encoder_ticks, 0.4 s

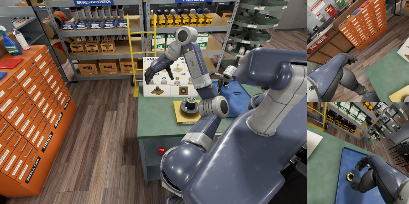R joints 80 86 -99 83 53 -63 68, 487 -554 66, 0 0 -100, 60 -80 0, 45, tips 15 17 124, 23 77 125, 6 77 125, -10 40 66, -22 39 60. L joints -63 97 39 65 -99 -114 43, 484 5 375, 2 -10 -99, -56 -82 8, 96, tips 15 12 123, 21 -106 124, 4 -106 125, -13 -107 122, -28 -104 102. Torso joints 579. Base. Camera -29 370 813, 61 -39 -69, -55 -84 -2
2963,3031,921,2997,2651,1334,2822,45,15,17,124,23,77,125,6,77,125,-10,40,66,-22,39,60,1334,3153,2494,2784,921,750,2541,96,15,12,123,21,-106,124,4,-106,125,-13,-107,122,-28,-104,102,579,0,0,2048

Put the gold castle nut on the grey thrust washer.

2958,2994,903,2980,2613,1355,2833,44,15,17,124,23,77,125,6,77,125,-10,40,66,-21,39,59,1334,3153,2494,2783,921,750,2541,96,15,12,123,21,-106,124,4,-106,125,-13,-107,122,-28,-104,102,579,0,0,2048
